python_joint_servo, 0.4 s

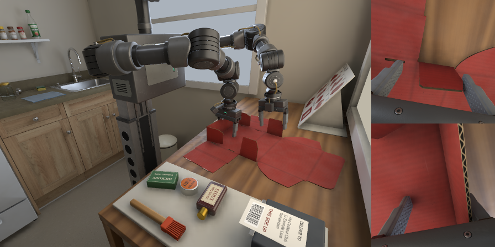R joints 96 -16 -115 87 -63 8 114, 420 90 16, -2 1 -100, -98 18 2, 70. L joints 100 22 -119 88 -61 3 57, 598 195 49, 14 -2 -99, 97 -18 14, 94. Torso joints 748. Base. Camera 733 -659 431, -54 73 -42, 81 58 -5
right.servo_j([1.673, -0.285, -2.001, 1.515, -1.106, 0.147, 1.991])
right.gripper.move(0.070)
left.servo_j([1.743, 0.378, -2.073, 1.538, -1.060, 0.058, 0.987])
left.gripper.move(0.094)
torso.move(0.748)
base.move(0.000, 0.000, 0.000)

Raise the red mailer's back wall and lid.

right.servo_j([1.655, -0.283, -2.010, 1.487, -1.094, 0.168, 1.963])
left.servo_j([1.800, 0.417, -2.045, 1.649, -1.128, 0.095, 1.045])
left.gripper.move(0.086)
